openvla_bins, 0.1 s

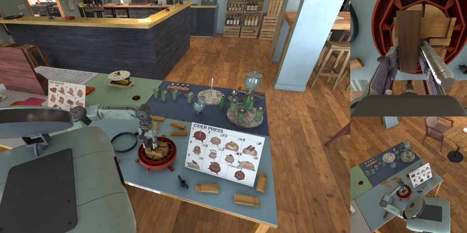R -153 171 1114, 4 79 62, 95 16 -27, 43. Base. Camera 952, -4 -79 -62

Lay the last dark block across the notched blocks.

122 121 123 128 131 130 91 128 128 128
